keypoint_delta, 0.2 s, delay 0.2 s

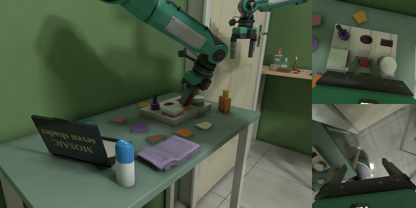R 389 109 1052, 0 100 0, 85 0 52, 110. L 112 244 802, -33 89 30, 68 0 73, 34. Camera 304, 0 31 95, 100 -1 0

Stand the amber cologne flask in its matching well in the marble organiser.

R500500500500500500500500500 L507479494512502509492501489
